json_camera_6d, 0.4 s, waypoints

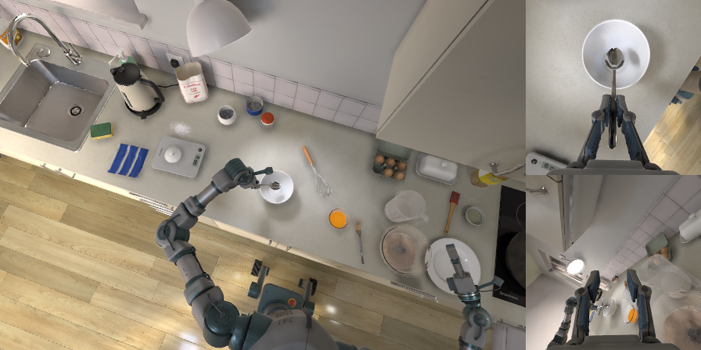R 641 254 1009, -24 -94 23, 51 8 85, 44. L -29 39 1227, 29 25 92, 15 94 -30, 9. Base. Camera 2196, 1 -31 -95
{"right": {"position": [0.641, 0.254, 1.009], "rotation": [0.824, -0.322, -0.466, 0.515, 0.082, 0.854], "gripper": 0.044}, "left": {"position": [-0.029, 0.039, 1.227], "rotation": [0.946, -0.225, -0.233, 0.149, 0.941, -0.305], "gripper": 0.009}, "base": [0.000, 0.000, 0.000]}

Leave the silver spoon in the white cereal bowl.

{"right": {"position": [0.641, 0.254, 1.009], "rotation": [0.824, -0.322, -0.467, 0.515, 0.081, 0.853], "gripper": 0.044}, "left": {"position": [-0.026, 0.040, 1.230], "rotation": [0.946, -0.225, -0.233, 0.149, 0.941, -0.305], "gripper": 0.000}, "base": [0.000, 0.000, 0.000]}
